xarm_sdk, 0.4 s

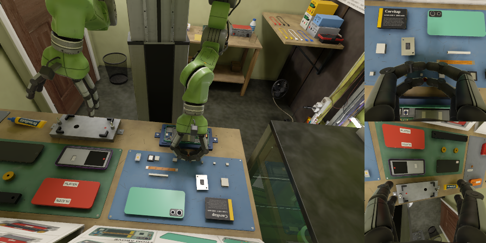R 355 -276 202, 6 -33 -94, -19 -93 31, 126, tips 18 -74 147, 18 74 147, -18 74 147, -18 -74 147. L 460 56 33, 47 -10 -88, -20 -98 0, 0, tips 18 8 130, 18 -6 129, -18 -10 131, -18 10 131. Base. Camera 797 -47 550, -69 15 -71, 14 99 7
right.set_servo_cartesian([355.0, -276.0, 201.9, 161.5, -6.5, -9.1])
right.set_gripper_position(850)
right.move_thumb(18.4, -73.9, 146.6)
right.move_index(18.4, 73.8, 146.7)
right.move_middle(-18.4, 73.8, 146.7)
right.move_ring(-18.4, -73.8, 146.7)
left.set_servo_cartesian([459.9, 55.9, 32.7, 179.8, -28.8, -11.2])
left.set_gripper_position(0)
left.move_thumb(18.4, 7.7, 129.7)
left.move_index(18.4, -5.7, 129.4)
left.move_middle(-18.4, -10.2, 131.0)
left.move_ring(-18.4, 10.3, 130.9)
base.move(0.0, 0.0, 0.0)

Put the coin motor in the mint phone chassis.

right.set_servo_cartesian([355.2, -276.0, 201.9, 161.5, -6.6, -9.1])
right.move_thumb(18.4, -73.8, 146.7)
right.move_index(18.4, 73.6, 146.7)
right.move_middle(-18.4, 73.6, 146.7)
right.move_ring(-18.4, -73.6, 146.7)
left.set_servo_cartesian([435.2, 38.3, 38.1, 179.7, -28.7, -11.2])
left.move_thumb(18.4, 7.4, 129.5)
left.move_index(18.4, -4.4, 128.2)
left.move_middle(-18.4, -5.4, 128.6)
left.move_ring(-18.4, 5.6, 128.5)
base.move(0.1, -0.1, 0.0)
